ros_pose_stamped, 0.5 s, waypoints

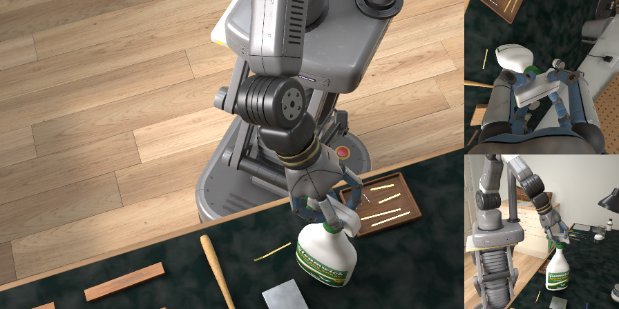R 399 250 283, 7 49 -87, 78 51 35, 31, tips 0 -21 122, 22 0 122, 0 23 122, -22 0 122. Camera 773 320 1155, -39 -25 -88, -46 89 -5
pose: {position: {x: 0.3989, y: 0.2496, z: 0.2828}, orientation: {x: -0.429, y: -0.866, z: -0.244, w: 0.083}}
gripper: {position: 0.0307}
thumb: {thumb_x: 0.0000, thumb_y: -0.0214, thumb_z: 0.1225}
index: {index_x: 0.0217, index_y: 0.0000, index_z: 0.1222}
middle: {middle_x: 0.0000, middle_y: 0.0228, middle_z: 0.1225}
ring: {ring_x: -0.0225, ring_y: 0.0000, ring_z: 0.1222}

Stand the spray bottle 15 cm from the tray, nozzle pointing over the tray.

pose: {position: {x: 0.3967, y: 0.2471, z: 0.2988}, orientation: {x: -0.464, y: -0.848, z: -0.246, w: 0.073}}
gripper: {position: 0.0167}
thumb: {thumb_x: 0.0000, thumb_y: 0.0019, thumb_z: 0.1095}
index: {index_x: -0.0092, index_y: 0.0000, index_z: 0.1025}
middle: {middle_x: 0.0000, middle_y: -0.0099, middle_z: 0.1022}
ring: {ring_x: 0.0092, ring_y: 0.0000, ring_z: 0.1021}
